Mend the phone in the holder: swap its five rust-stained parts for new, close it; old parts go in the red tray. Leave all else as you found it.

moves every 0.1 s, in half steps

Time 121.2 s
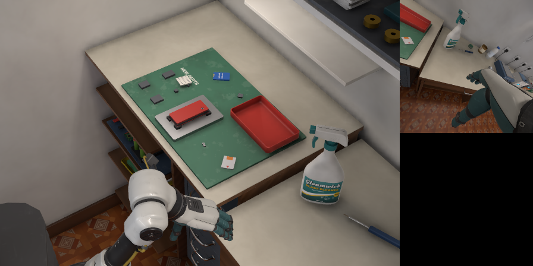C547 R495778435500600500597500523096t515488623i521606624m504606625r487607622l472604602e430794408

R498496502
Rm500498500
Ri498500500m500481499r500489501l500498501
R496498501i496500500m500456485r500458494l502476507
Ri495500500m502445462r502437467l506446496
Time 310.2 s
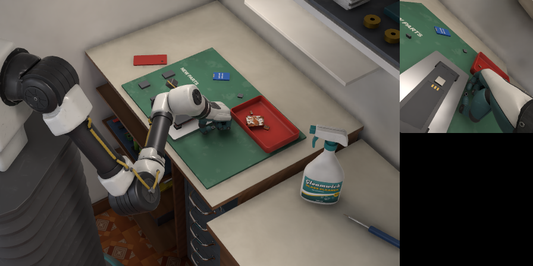C547 R504820552500600500581500558006t517531606i518563607m507543574r490540566l478539559e455780463

hold
Rt500504501i500496501
hold
Rt500504500i500496500
Ri500495500
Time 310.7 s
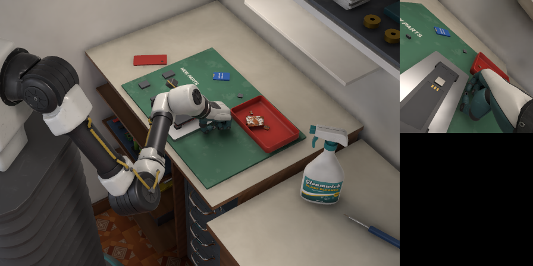C547 R504820552500600501581499558002t517534607i518560608m507543574r490540566l478539559e455780463

Rt500502500i501495500
Rt500497500i501495500
Rt500498499i500499499
Rt500501498i500498498m500500497r500500498l501500498
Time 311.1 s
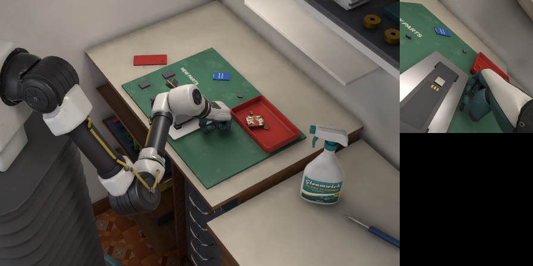C547 R504820552500600501581499558001t517533606i519556608m507543574r490540566l478539559e455780463

R498498500r500500497
R498494500i500498499m500500497r500500497l501500497
R498490500m500500497r500500497
R498484502t500502499m500500497r500500497l500500498
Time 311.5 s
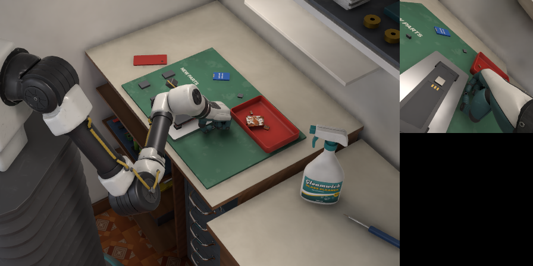C547 R504819552500600500581500558001t517535606i519557607m507543571r490540562l479539556e456780462

R498478502i500497499m500500497l500501498
R498474502m500500497r500501498
R498476500
hold
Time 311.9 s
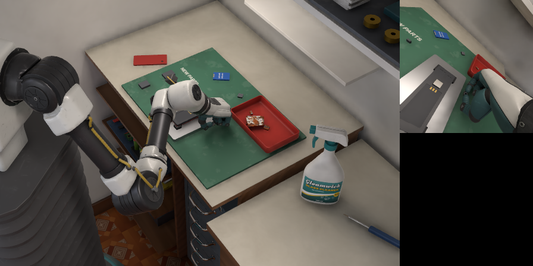C547 R504815552500600500581499558000t517535606i519557608m507544567r490541560l479540554e458778462

R498494500
hold
hold
R488486518500500502500
R480474533503500504500
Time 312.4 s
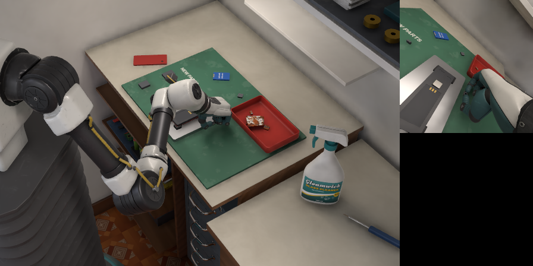C547 R504815553500600500581500558000t517535606i519557608m507543567r490541560l479540554e458778463

R472468546505500503500
R471472549505500503500
R472482544505500503500
R479492535505500503500
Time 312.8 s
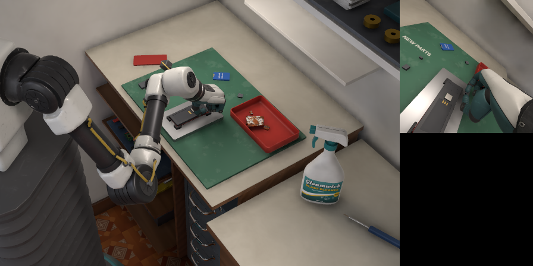C547 R499810562497600503581500558000t517535606i519557608m507543567r490541560l479540554e452783473

R485502524
R490504516502500502500
R493504509
hold
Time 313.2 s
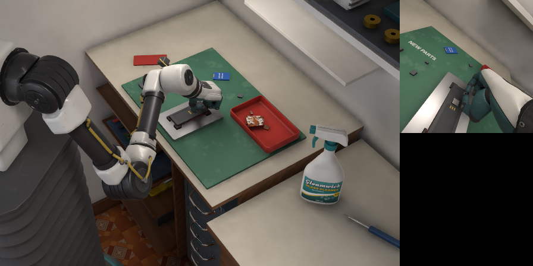C547 R497811565496600505581500558000t517535606i519557608m507543567r490541560l479540554e449785477

hold
hold
R498500500502500502500
R498504500
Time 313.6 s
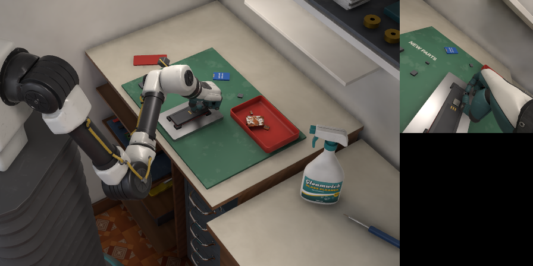C547 R497811565496600505581500558000t517535606i519557608m507543567r490541560l479540554e449785477

R498508500502500502500
R498508500
R498506500
hold
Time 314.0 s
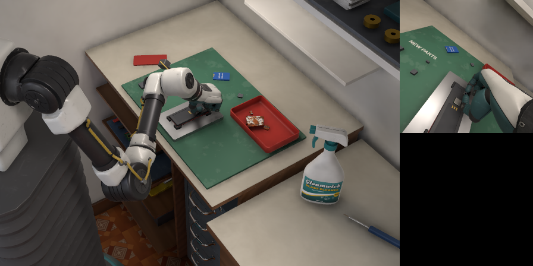C547 R497813565495600507581500558001t517535606i519557608m507543567r490541560l479540554e449785476

hold
hold
R496498501
hold
R494498501
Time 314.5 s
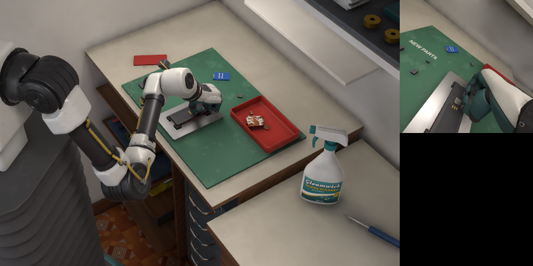C547 R496813565495600506581500558001t517535606i519557608m507543567r490541560l479540554e449785476

R494498501
hold
hold
hold
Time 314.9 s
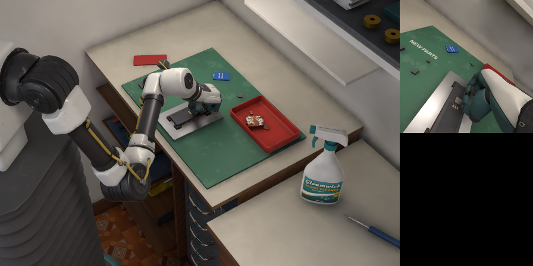C547 R496813565495600506581500558000t517535606i519557608m507543567r490541560l479540554e448785476

Rt500501500i500498499
Rt501500500i500499500
Rt500498500i500502500
Rt500497500i500503500
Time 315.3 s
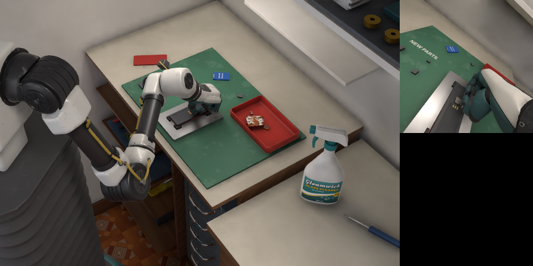C547 R496813565495600507581501558001t517534606i519557607m507543567r490541560l479540554e448785476

hold
hold
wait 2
R498494500
R498492500
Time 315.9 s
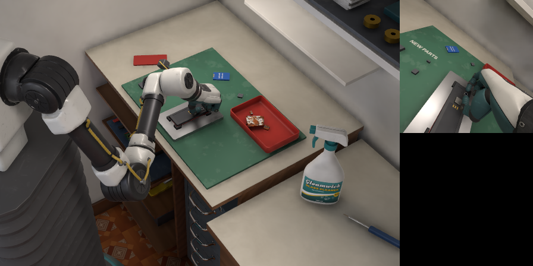C547 R496813565495600506581501558004t517532606i519559607m507543567r490541560l479540554e448785476

R498484502
R498476502t500501500i499501500m500500503r500500502l500500502
R498474502m500500504
Rm500500505l500500503
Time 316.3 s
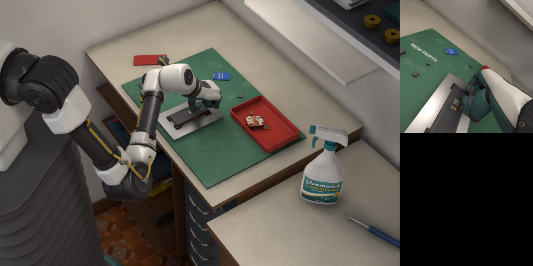C547 R496810566495600507581500558004t517533606i518560608m507543569r490541561l479540556e450785476

Rm500500502r500500502
Rm500500502
Rm499500502r500500502l500500501
R502496502500498500500t500496501i499504500r500500502l500500501
R518494514498488498500m500500502
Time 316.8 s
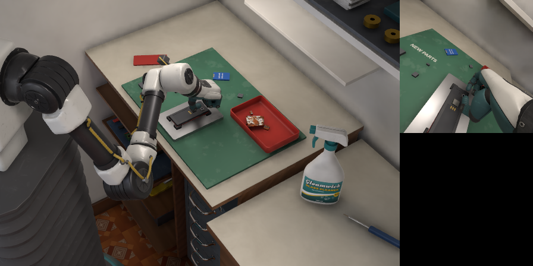C547 R496809566495600506581501559006t517531606i518563608m506543573r490541564l478540558e450785476

R541490531498476498500r500500502l500499501
R566492551495462497500
R586498563495454495500
R593506570497448492500l501500501
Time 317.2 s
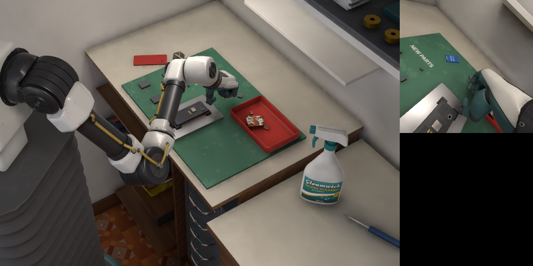C547 R510809575496600502563501577009t517529607i517565608m507543574r490541566l478539559e459779484

R590514566497450492500
R573518556499456494500
R557518544499466494500
R539516531499476496500
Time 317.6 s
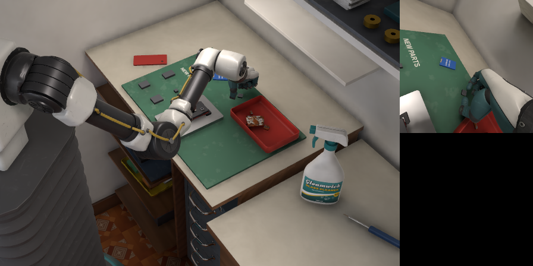C547 R524813585499600500541501591009t517529607i517565608m507543574r490541566l479539560e466772499

R527512520499484496500
R514506510500490498500
hold
hold
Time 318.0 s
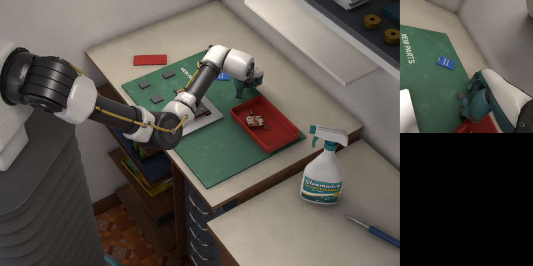C547 R527814588500600499535501594009t517529607i517565608m507543574r490541566l479539560e467769505

hold
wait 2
R495494497
hold
hold
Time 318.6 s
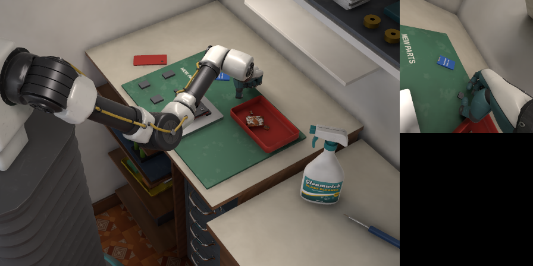C547 R527814587500600499535501594009t517529607i517565608m507543574r490541566l479539560e467770504

hold
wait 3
R492506499502494500500
R488516500502490500500
R490522499500490500500
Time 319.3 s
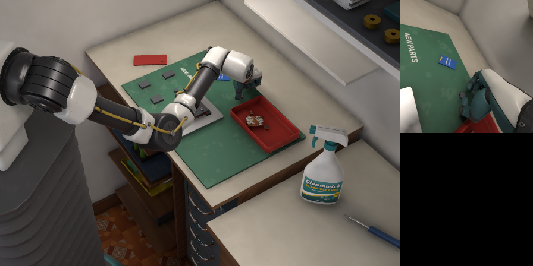C547 R526815587500600500533500594009t517529607i517565608m507543574r490541566l479539560e467770504

R494516501
R496510501
R498506498
R498502498
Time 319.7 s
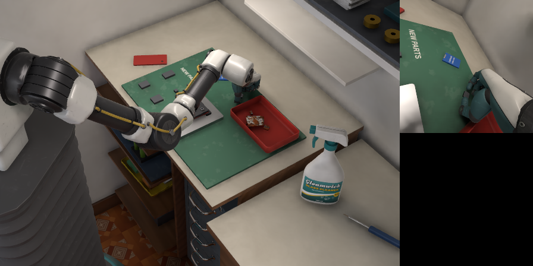C547 R525819588500600500530500595009t517529607i517565608m507543574r490541566l479539560e466770505

hold
hold
hold
Rt500505500i500495500
hold
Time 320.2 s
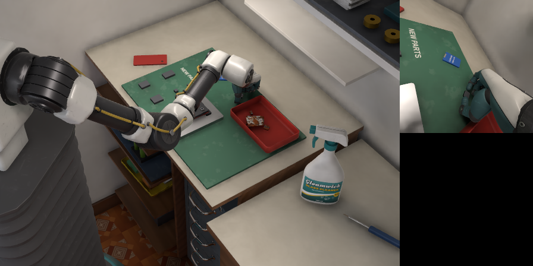C547 R525819588500600500530500595006t517531607i518562608m507543574r490541566l479539560e466770505

Ri501495500
Ri501495500
Rt500499499i500498499
Rt501501498i501497498m500500498r500500498l500500498
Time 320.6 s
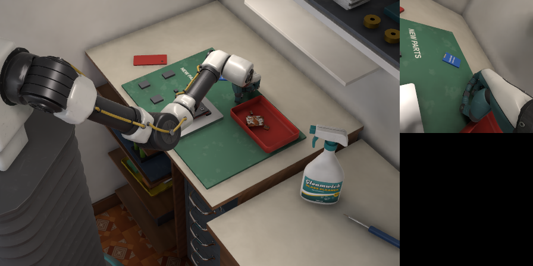C547 R525819588500600500530500595004t517532607i518559608m507543574r490541566l479539560e466770505

R498496498m500500497r500500497
R498492498t501504498i501496498m500500497l500500497
R498488498t500504498i500495498m500500497r499500497
R498482498m500500497r499500497l501500498
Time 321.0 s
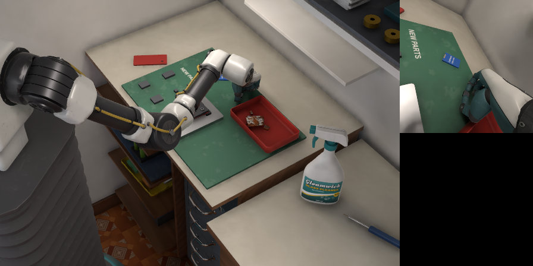C547 R525819588500600500530500595003t518533606i519560608m507543571r490541563l479539557e466770504

R498478498m500500497l501501498
R498472498m500500497r500500497l501501498
R496476499
R496484499t500504498m500500497r500501497l500500498
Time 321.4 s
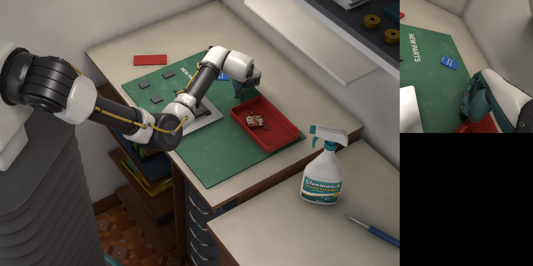C547 R525815587500600500530500595003t518533606i518559608m507543567r490541559l479540554e467770504

hold
Rm500501497r500501498l500500498
hold
R496494499500502500500
R480488491502510502500m500501499r500501499l500501499
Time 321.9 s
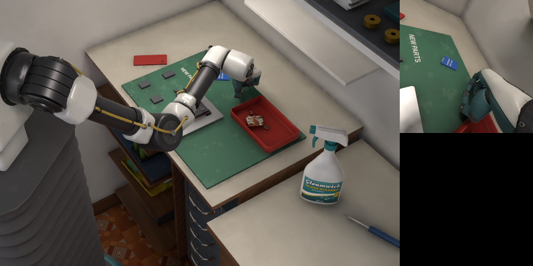C547 R525814587500600500530500595004t518533606i518559608m507544563r490542557l479540552e467770503

R461480479503520504500
R436474465503534506500
R419472455503544506500
R406478451505552507500
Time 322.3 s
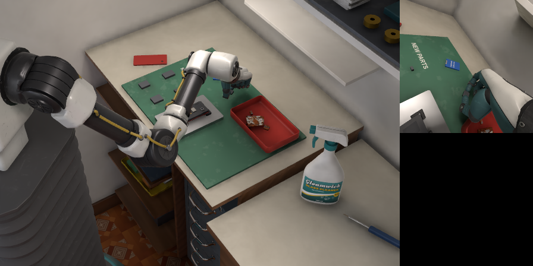C547 R515811582497600502548500588004t518533606i518559608m507545563r490542556l478541551e464776493

R404484451505554507500
R415492455505548507500
R428496464505540507500
R448500473503530506500
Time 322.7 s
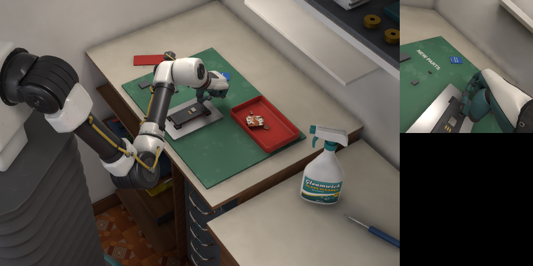C547 R499809574494600507573499568004t518533606i518559608m507545563r490542556l478541551e453783483

R461502481503522504500
R474504488500514502500
R483506492500508500500
R489504495
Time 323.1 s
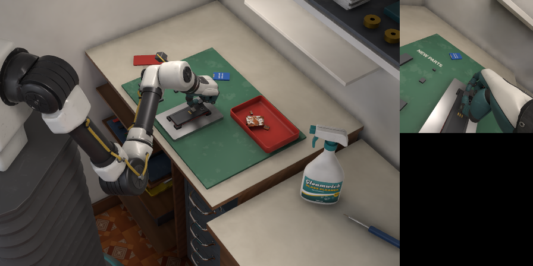C547 R494810571494599509580500560004t518533606i518559608m507545563r490542556l478541551e446786481

R494502499500502500500
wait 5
R498498500
hold
hold
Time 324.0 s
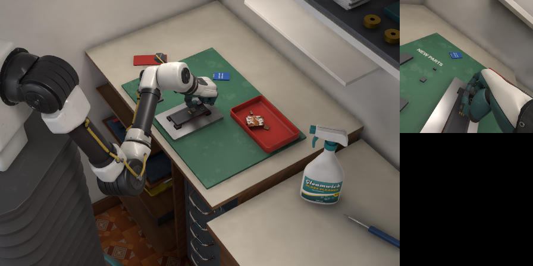C547 R493810570494599509581500559004t518533606i518559608m507545563r490542556l478541551e445787481

R500502500501500506500
R500504500503500510500
R500508500
R498508500
